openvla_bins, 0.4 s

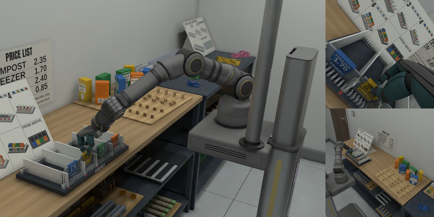R -267 152 1401, -4 91 40, -89 -22 40, 0, tips 13 33 104, 13 48 105, 6 38 53. Base. Camera 757, 6 -93 -36

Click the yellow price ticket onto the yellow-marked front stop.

128 132 130 128 128 128 0 127 123 133 126 134 133 128 128 128 128 128 128
